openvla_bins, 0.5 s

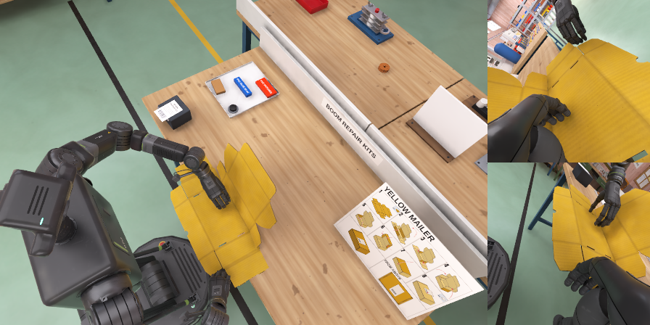R -100 481 1178, 6 41 91, -6 -91 41, 46, tips 15 16 124, 21 77 125, 4 77 125, -12 78 122, -27 80 110. L -120 152 1319, 16 44 88, -51 -73 45, 81, tips 15 3 124, 21 -94 126, 4 -93 125, -13 -94 122, -28 -95 107. Base. Camera 2060, 1 -46 -89

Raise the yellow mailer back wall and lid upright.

151 125 130 129 122 115 121 128 128 128 128 128 128 128 128 128 128 128 128 127 128 127 128 128 128 128 128 128 205 128 126 129 128 128 128 128 128 128 128 128 128 128 128 128 128 128 128
